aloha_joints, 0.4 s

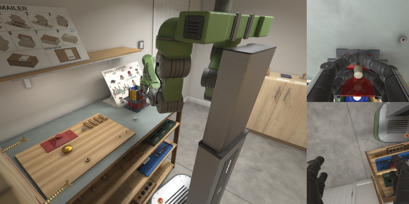R joints 73 -50 80 86 113 155 -49, 164 -463 89, 0 0 -100, 0 100 0, 126, tips 18 -74 147, 18 74 147, -18 74 147, -18 -74 147. L joints -27 1 57 63 104 162 58, 500 3 128, 8 3 -100, -26 97 1, 0, tips 18 7 146, 18 -5 146, -18 -14 146, -18 17 147. Torso joints 752. Base. Camera -328 650 635, 66 -58 -48, -65 -76 3
[-0.468, 0.021, 0.992, 1.102, 1.812, 2.821, 1.010, 0.00, 0.018, 0.007, 0.146, 0.018, -0.005, 0.146, -0.018, -0.014, 0.146, -0.018, 0.017, 0.147, 1.267, -0.869, 1.392, 1.495, 1.980, 2.712, -0.859, 1.00, 0.018, -0.074, 0.147, 0.018, 0.074, 0.147, -0.018, 0.074, 0.147, -0.018, -0.074, 0.147, 0.752, 0.000, 0.000, 0.000]

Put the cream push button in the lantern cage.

[-0.464, 0.021, 0.986, 1.109, 1.817, 2.817, 1.010, 0.00, 0.018, 0.005, 0.145, 0.018, -0.002, 0.145, -0.018, -0.010, 0.145, -0.018, 0.013, 0.145, 1.266, -0.869, 1.392, 1.494, 1.979, 2.713, -0.858, 1.00, 0.018, -0.074, 0.147, 0.018, 0.074, 0.147, -0.018, 0.074, 0.147, -0.018, -0.074, 0.147, 0.752, 0.000, 0.000, 0.000]
